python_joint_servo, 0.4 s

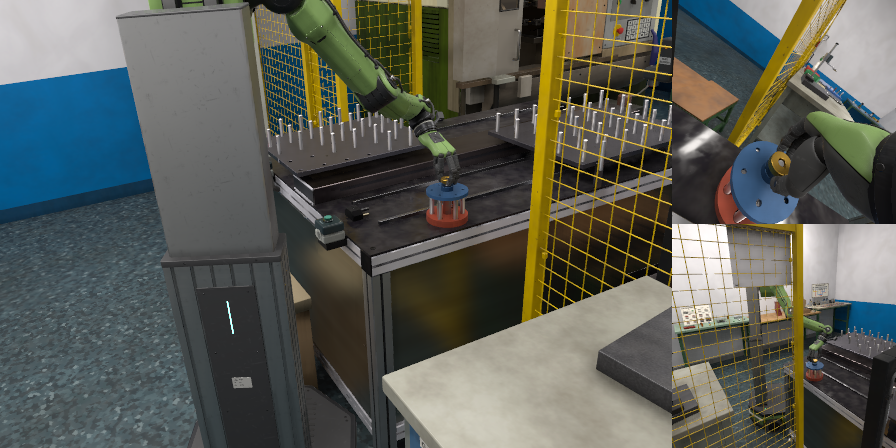R joints 17 34 47 -100 132, 307 -550 128, -11 -7 -99, -88 -46 13, 34, tips 15 23 124, 24 72 126, 6 71 126, -10 43 56. Torso joints 943. Base. Camera -1259 -327 747, 90 6 -43, 3 -100 -7
arm.servo_j([0.295, 0.585, 0.827, -1.751, 2.296])
arm.gripper.move(0.034)
arm.move_thumb(0.015, 0.023, 0.124)
arm.move_index(0.024, 0.072, 0.126)
arm.move_middle(0.006, 0.071, 0.126)
arm.move_ring(-0.010, 0.043, 0.056)
torso.move(0.943)
base.move(0.000, 0.000, 0.000)

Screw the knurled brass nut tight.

arm.servo_j([-0.110, 0.668, 1.348, -1.490, 1.916])
arm.gripper.move(0.037)
arm.move_thumb(0.015, 0.021, 0.124)
arm.move_index(0.024, 0.073, 0.126)
arm.move_middle(0.006, 0.073, 0.126)
arm.move_ring(-0.010, 0.042, 0.060)
